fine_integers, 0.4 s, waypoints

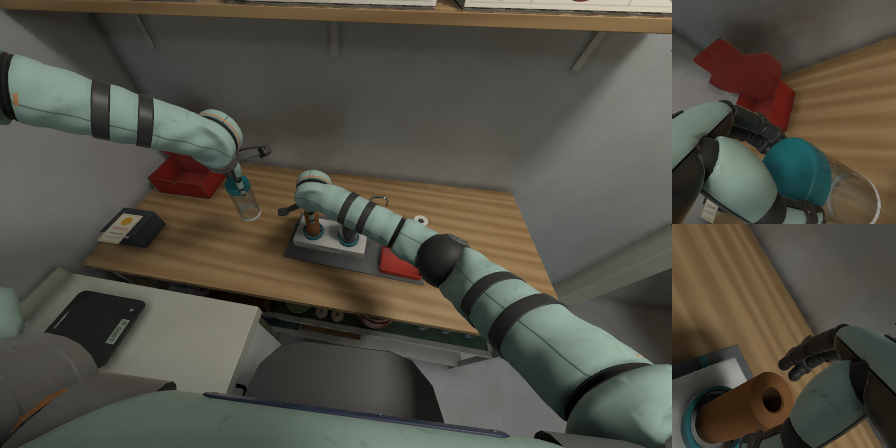R 524 133 150, 0 -1 -100, 96 27 0, 61, tips 13 3 104, 18 77 105, 4 76 105. L 485 300 283, 0 0 -100, -75 -66 0, 49, tips 12 -8 105, 18 -69 105, 3 -70 105. Base. Head 6 50. Camera 90 10 667, 61 7 -79, 10 -99 0
52424,13261,15027,18912,24996,-99,6080,1281,337,10418,1768,7713,10545,352,7641,10526,48515,30029,28260,28570,-12972,-7,4945,1249,-762,10467,1798,-6939,10532,321,-6995,10521,0,0,0,1037,8733

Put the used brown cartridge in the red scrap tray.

52403,13211,12992,18913,24998,-69,4613,1282,1197,10422,1764,7047,10544,355,6821,10527,48483,30115,28312,28569,-12973,-4,3552,1586,-4389,9554,1688,-4570,10036,406,-5758,10223,24,22,1,1033,8732
